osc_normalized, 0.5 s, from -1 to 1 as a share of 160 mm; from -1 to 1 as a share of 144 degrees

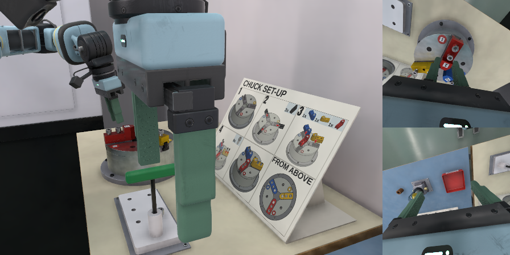R 312 -387 300, 0 0 -100, 0 100 0, 110. L 352 273 172, 18 -1 -98, -21 98 -5, 29. Base. Camera 255 -598 413, 34 89 -31, 93 -36 -2

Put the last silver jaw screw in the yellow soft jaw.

[0.000, 0.000, 0.000, 0.000, 0.000, 0.000, -1.00, 0.052, -0.407, 0.004, -0.069, 0.034, 0.362, 0.47, 0.000, 0.000, 0.000]
